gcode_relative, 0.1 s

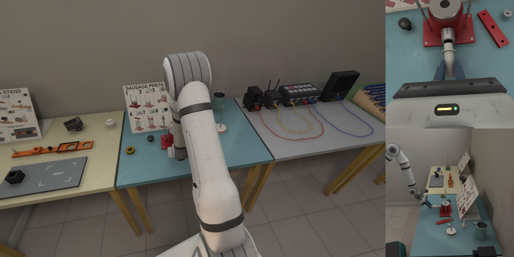R 576 -89 58, 61 -16 -78, -26 -97 0, 21. Base. Camera -1 114 775, 66 -32 -67, -44 -90 0

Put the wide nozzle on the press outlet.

G91 G1 X0.0 Y0.0 Z0.0 A0.0 B0.0 C0.0 S17.6
